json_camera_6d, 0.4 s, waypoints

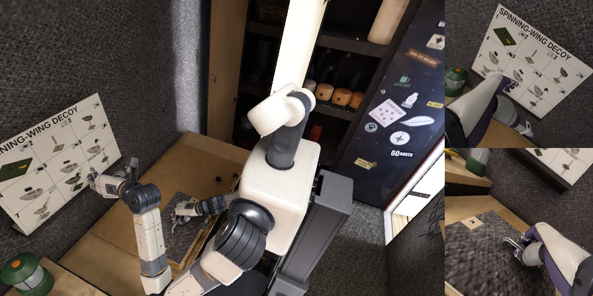R -201 333 1114, -40 70 59, -90 -44 -9, 0, tips 15 45 122, 20 53 125, 5 47 122, -12 48 122, -27 50 109. L -371 72 835, -28 -33 90, 96 -10 26, 96, tips 15 12 123, 21 -106 124, 4 -106 125, -13 -107 122, -28 -104 102. Base. Camera 1841, 7 -76 -65
{"right": {"position": [-0.201, 0.333, 1.114], "rotation": [-0.196, 0.561, -0.805, -0.895, -0.437, -0.086], "gripper": 0.000, "thumb": [0.015, 0.045, 0.122], "index": [0.020, 0.053, 0.125], "middle": [0.005, 0.047, 0.122], "ring": [-0.012, 0.048, 0.122], "little": [-0.027, 0.050, 0.109]}, "left": {"position": [-0.371, 0.072, 0.835], "rotation": [-0.008, -0.940, -0.340, 0.961, -0.101, 0.257], "gripper": 0.096, "thumb": [0.015, 0.012, 0.123], "index": [0.021, -0.106, 0.124], "middle": [0.004, -0.106, 0.125], "ring": [-0.013, -0.107, 0.122], "little": [-0.028, -0.104, 0.102]}, "base": [0.000, 0.000, 0.000]}

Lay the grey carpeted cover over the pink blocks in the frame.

{"right": {"position": [-0.202, 0.339, 1.120], "rotation": [-0.196, 0.562, -0.804, -0.896, -0.437, -0.086], "gripper": 0.000, "thumb": [0.019, 0.074, 0.106], "index": [0.019, 0.028, 0.112], "middle": [0.005, 0.044, 0.119], "ring": [-0.012, 0.049, 0.122], "little": [-0.026, 0.048, 0.108]}, "left": {"position": [-0.371, 0.072, 0.835], "rotation": [-0.008, -0.940, -0.341, 0.961, -0.101, 0.257], "gripper": 0.096, "thumb": [0.015, 0.012, 0.123], "index": [0.021, -0.106, 0.124], "middle": [0.004, -0.106, 0.125], "ring": [-0.013, -0.107, 0.122], "little": [-0.028, -0.104, 0.102]}, "base": [0.000, 0.000, 0.000]}
